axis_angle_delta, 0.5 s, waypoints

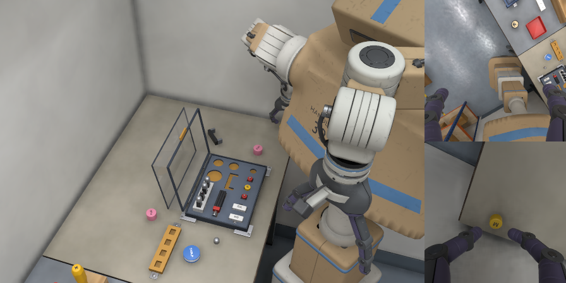R -304 -493 42, -14 -19 -97, 80 -60 0, 34, tips 0 -26 146, 0 25 147. L 377 143 666, 2 0 -100, 0 -100 0, 126, tips 0 75 146, 0 -74 147. Base. Camera 766 337 1275, -46 -53 -71, -75 66 -1

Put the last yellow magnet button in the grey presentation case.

right position: 0.1 0.0 -2.3; rotation: -1.00 -0.03 0.00 0.6; gripper: 3.5; thumb: 0.0 0.0 -0.1; index: 0.0 0.0 0.0
left position: 0.0 0.0 0.0
base: 0.0 0.0 0.0
